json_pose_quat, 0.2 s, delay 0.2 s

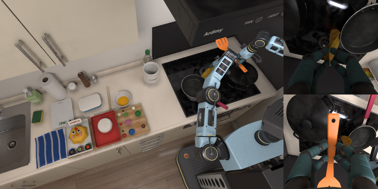R 530 -236 1150, 15 5 -99, -30 96 0, 15, tips 19 -13 130, 19 18 131, -19 15 131, -19 -14 130. L 580 -123 1056, 30 -5 -95, -20 97 -11, 0, tips 19 5 132, 19 -10 133, -19 -8 132, -19 6 131. Base. Camera 45 521 2061, 44 -9 -89, -29 -95 -5
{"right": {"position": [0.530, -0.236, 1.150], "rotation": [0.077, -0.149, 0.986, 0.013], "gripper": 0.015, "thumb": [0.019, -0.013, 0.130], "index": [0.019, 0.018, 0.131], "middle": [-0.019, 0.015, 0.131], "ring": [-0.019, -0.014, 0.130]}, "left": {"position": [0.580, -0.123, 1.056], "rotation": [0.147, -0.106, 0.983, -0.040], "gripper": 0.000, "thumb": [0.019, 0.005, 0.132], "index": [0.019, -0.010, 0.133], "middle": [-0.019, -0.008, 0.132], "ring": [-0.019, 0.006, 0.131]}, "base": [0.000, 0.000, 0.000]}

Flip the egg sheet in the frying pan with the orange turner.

{"right": {"position": [0.529, -0.236, 1.150], "gripper": 0.000, "thumb": [0.019, 0.014, 0.115], "index": [0.019, -0.023, 0.104], "middle": [-0.019, -0.028, 0.097], "ring": [-0.019, 0.026, 0.101]}, "left": {"position": [0.580, -0.124, 1.056], "rotation": [0.148, -0.105, 0.983, -0.041], "thumb": [0.019, -0.010, 0.125], "index": [0.019, 0.012, 0.122], "middle": [-0.019, 0.012, 0.122], "ring": [-0.019, -0.012, 0.122]}}
